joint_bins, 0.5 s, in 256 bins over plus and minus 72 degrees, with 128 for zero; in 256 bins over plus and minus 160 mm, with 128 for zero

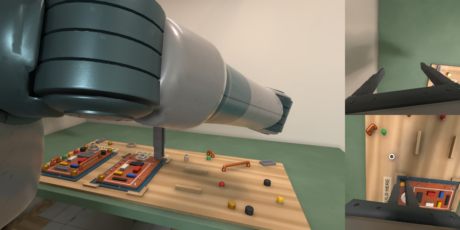R joints 72 38 -71 106 -102 101 166, 590 -194 37, 0 0 -100, -98 20 0, 16. L joints 93 23 -89 47 -90 93 -152, 804 275 112, 0 0 -100, 8 -100 0, 128. Torso joints 663. Base. Camera -135 -332 328, 97 13 -20, 14 -99 3

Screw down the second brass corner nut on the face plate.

128 128 128 128 128 128 128 62 128 128 128 128 128 128 128 255 128 128 128 128
